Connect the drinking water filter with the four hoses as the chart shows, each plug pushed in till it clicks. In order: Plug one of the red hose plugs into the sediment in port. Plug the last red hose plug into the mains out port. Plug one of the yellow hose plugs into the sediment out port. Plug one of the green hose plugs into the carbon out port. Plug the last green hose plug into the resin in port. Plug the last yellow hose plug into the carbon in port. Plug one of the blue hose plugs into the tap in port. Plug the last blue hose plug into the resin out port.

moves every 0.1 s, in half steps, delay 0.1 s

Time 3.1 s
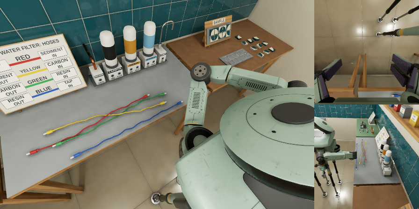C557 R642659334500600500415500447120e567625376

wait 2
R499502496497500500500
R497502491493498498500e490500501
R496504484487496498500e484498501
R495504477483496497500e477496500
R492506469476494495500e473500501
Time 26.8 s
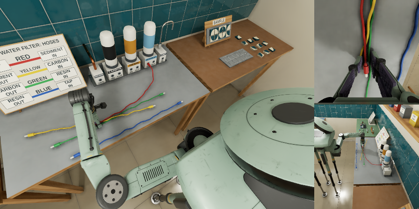C557 R436688332500600501560500420023e477640253

R478506483491500508500
R497504497487500515500e504476504
R510504507483498519500
R514504509483500519500
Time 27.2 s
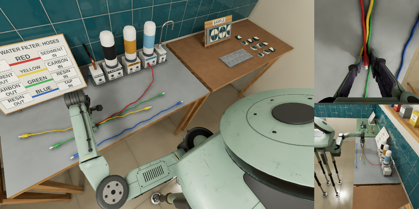C557 R431688329495600497560500420023e478639253

R510504507490500513500
R506504503
hold
hold
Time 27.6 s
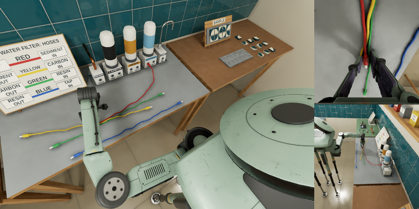C557 R432688330485598490560501420023e478635254

hold
hold
hold
R505508509499496496500
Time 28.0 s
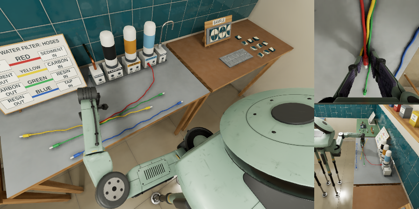C557 R432688330485598490560501420023e478635254

R507510513499490496500
R507512513
R506514506500496497476
hold
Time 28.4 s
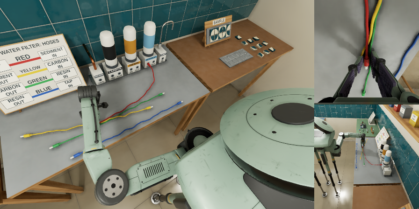C557 R433688331486598489564500423023e477635256

hold
hold
hold
hold
